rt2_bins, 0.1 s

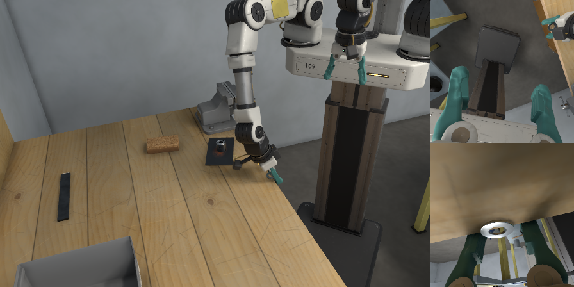R 390 -134 0, -30 30 -91, -71 -70 0, 38. L 340 27 330, 0 0 -100, 0 -100 0, 72. Camera 1264 188 742, -71 -43 -55, -48 88 -6

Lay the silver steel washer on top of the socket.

0 128 127 128 128 128 128 120 128 128 128 128 128 128 0
